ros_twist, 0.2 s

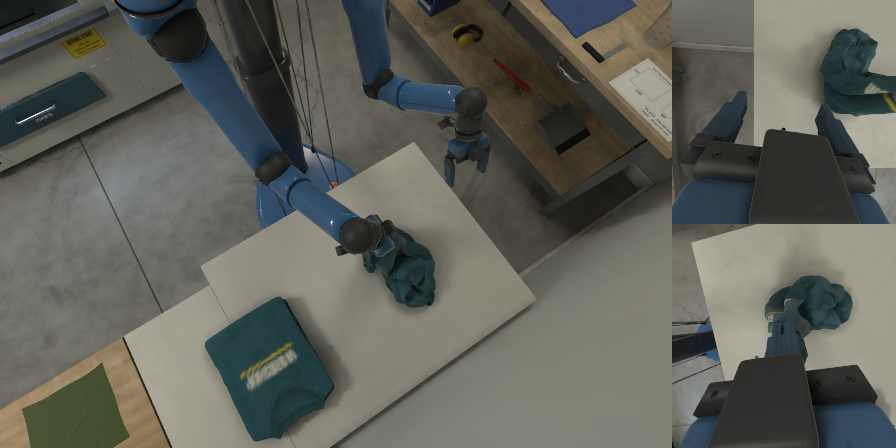R 593 3 295, 2 50 -87, 100 -2 1, 2. L 559 295 283, 47 -7 -88, -13 -99 1, 94. Base. Camera 742 -258 1243, -25 16 -95, 53 85 0

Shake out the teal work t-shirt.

right_twist: {linear: {x: -0.114, y: -0.002, z: -0.174}, angular: {x: -0.41, y: 0.02, z: 0.05}}
right_gripper: {position: 0.000}
left_twist: {linear: {x: -0.039, y: -0.002, z: -0.106}, angular: {x: 0.06, y: 0.32, z: 0.16}}
left_gripper: {position: 0.094}
cmd_vel: {linear: {x: 0.000, y: 0.000}, angular: {z: 0.00}}
